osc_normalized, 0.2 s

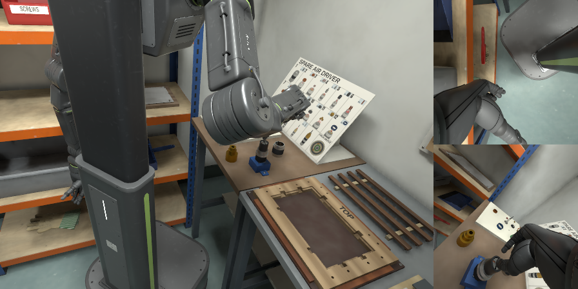R 225 -308 936, 9 5 -99, 77 63 10, 6, tips 12 26 104, 13 53 106, 6 36 62, -8 34 55, -18 33 50. L -112 273 585, -81 -5 -58, -56 -18 81, 81, tips 13 10 103, 18 -89 104, 3 -90 105, -11 -90 102, -24 -88 86. Base. Camera -521 -512 1375, 75 37 -55, 49 -87 9

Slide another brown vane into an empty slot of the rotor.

[0.000, 0.002, 0.028, 0.008, 0.009, 0.000, 0.86, 0.000, 0.000, 0.000, 0.000, 0.000, 0.000, 0.000, -0.001, 0.008, 0.000, 0.000, 0.000, 0.000, 0.000, 0.000, 0.000, 0.000, 0.000, 0.000, 0.000, 0.000, -1.00, 0.000, 0.000, 0.000, 0.000, 0.000, 0.000, 0.000, 0.000, 0.000, 0.000, 0.000, 0.000, 0.000, 0.000, 0.000, 0.000, 0.000, 0.000]
